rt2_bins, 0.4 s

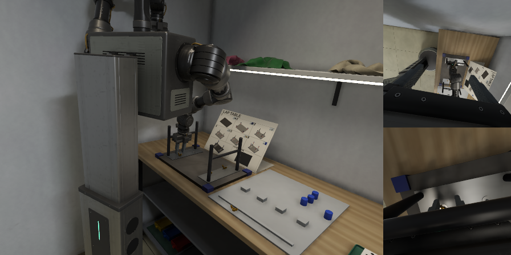R 465 81 44, 5 16 -99, 94 -34 0, 37. L 449 261 644, 0 0 -100, 90 -44 0, 110. Base. Camera -601 -594 573, 83 47 -29, 51 -86 6

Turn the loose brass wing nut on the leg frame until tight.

0 135 102 128 128 128 128 171 128 128 128 128 128 128 0 128 128 128
